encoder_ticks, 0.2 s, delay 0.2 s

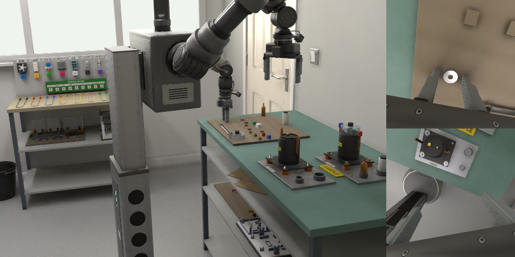R joints -28 139 49 131 -65 36 142, 388 -302 392, 0 0 -100, 50 -87 0, 110. L joints 83 50 -117 64 -58 10 101, 537 531 24, 0 0 -100, -11 -99 0, 39. Torso joints 834. Base. Camera -426 -1659 666, 32 91 -28, 94 -34 -3
1724,3631,2608,3536,1305,2454,3659,110,2993,2616,713,2777,1384,2156,3202,39,834,0,0,2048

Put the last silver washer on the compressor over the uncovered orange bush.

1725,3630,2609,3537,1305,2454,3659,110,2995,2620,716,2785,1381,2151,3204,19,833,0,0,2048
